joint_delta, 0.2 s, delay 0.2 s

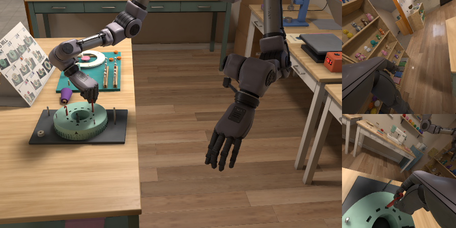R joints 23 14 65 52 -104 -107, 449 -287 135, -4 6 -100, -28 96 7, 0, tips 14 38 124, 21 53 125, 5 44 63, -12 43 56, -28 39 51. L joints 24 25 91 24 -78 0, 593 425 327, 0 0 -100, -100 0 0, 96, tips 15 12 123, 26 -105 124, 5 -106 125, -16 -106 122, -40 -102 103. Torso joints 787. Base. Camera 1294 782 947, -66 -51 -55, -62 78 3

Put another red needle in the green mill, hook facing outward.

R506496483492511490500t503511496i499490496m500500500r500500500l500501500 L500500500501500500500
